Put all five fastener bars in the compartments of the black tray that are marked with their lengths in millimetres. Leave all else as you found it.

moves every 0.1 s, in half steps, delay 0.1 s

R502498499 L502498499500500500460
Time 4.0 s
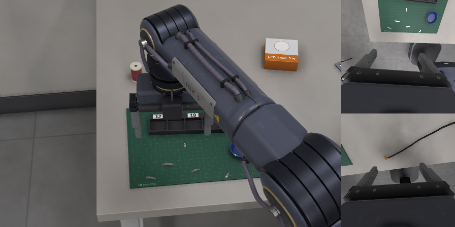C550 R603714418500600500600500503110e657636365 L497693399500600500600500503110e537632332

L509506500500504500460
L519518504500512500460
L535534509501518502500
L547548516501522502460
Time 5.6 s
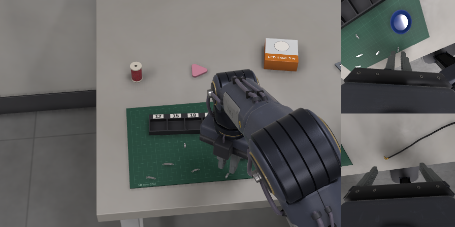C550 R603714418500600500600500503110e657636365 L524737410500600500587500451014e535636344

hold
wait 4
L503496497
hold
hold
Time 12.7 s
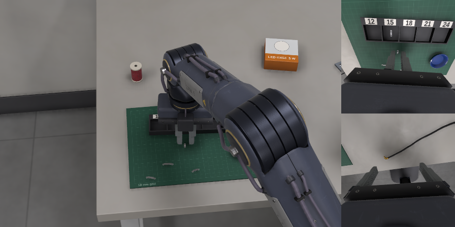C550 R603714418500600500600500503110e657636365 L503740430500600500600500497014e529648364

L501514497
L501514497
L501510497
L501508497
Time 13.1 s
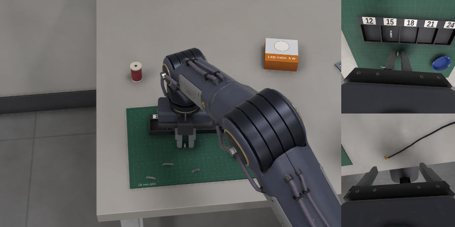C550 R603714418500600500600500503110e657636365 L503744430500600500600500498014e529649365

hold
hold
L502500499500500500486
hold
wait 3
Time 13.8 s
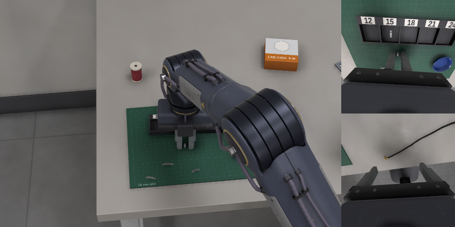C550 R603714418500600500600500503110e657636365 L503744430500600500600500498011e529649365

hold
hold
hold
L502484499
L500470500
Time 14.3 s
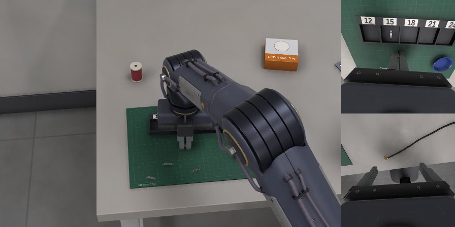C550 R603714418500600500600500503110e657636365 L503744430500600500600500498004e529649365

L489460509500498500500
L475464522500496500500
L451476542500496500500
L437488554500496500500
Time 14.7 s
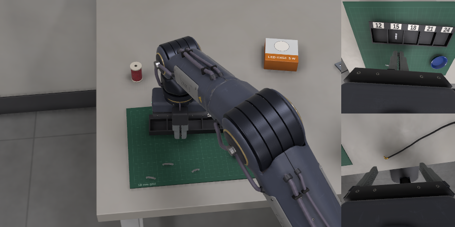C550 R603714418500600500600500503110e657636365 L499738433500600500600500500004e529650365

L442502548500494500500
L462508532
L482506514
L494500505
